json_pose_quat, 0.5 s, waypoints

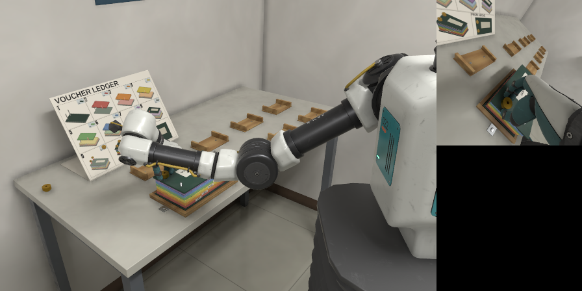R 568 -346 93, 1 1 -100, -36 -93 -1, 27, tips 15 25 124, 24 67 125, 5 68 125, -10 43 56, -22 42 51. Base. Camera 295 556 651, 11 -89 -45, -99 -11 -2
{"arm": {"position": [0.568, -0.346, 0.093], "rotation": [0.004, -0.984, 0.181, -0.004], "gripper": 0.027, "thumb": [0.015, 0.025, 0.124], "index": [0.024, 0.067, 0.125], "middle": [0.005, 0.068, 0.125], "ring": [-0.010, 0.043, 0.056], "little": [-0.022, 0.042, 0.051]}, "base": [0.000, 0.000, 0.000]}

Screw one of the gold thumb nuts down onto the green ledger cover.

{"arm": {"position": [0.568, -0.346, 0.092], "rotation": [-0.001, -0.941, -0.340, -0.001], "gripper": 0.030, "index": [0.024, 0.069, 0.125], "middle": [0.006, 0.069, 0.125], "ring": [-0.010, 0.041, 0.061], "little": [-0.022, 0.040, 0.057]}}
